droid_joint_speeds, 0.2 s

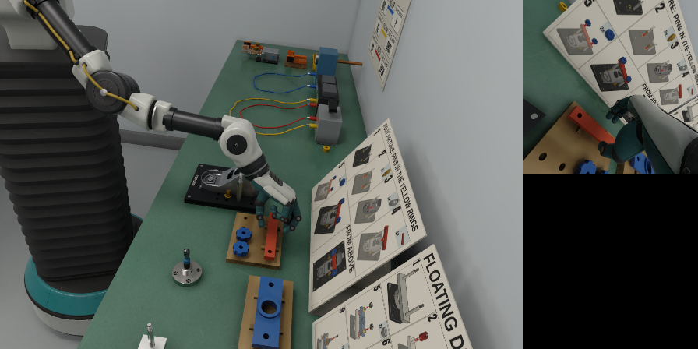R joints 33 31 48 9 -48 1, 531 -603 885, -10 -26 -96, 94 -34 0, 42, tips 15 18 124, 23 75 125, 6 76 126, -10 40 66, -22 39 60. Torso joints 442. Base. Camera 278 -1220 1511, 26 77 -59, 96 -25 10

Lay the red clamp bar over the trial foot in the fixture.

[0.08, -0.07, -0.33, -0.06, 0.26, -0.02, 0.56, 0.000, 0.000, 0.000, 0.000, 0.000, 0.000, 0.000, 0.000, 0.000, 0.000, 0.000, 0.000, 0.000, 0.000, 0.000, 0.000, 0.000, 0.000, 0.00]
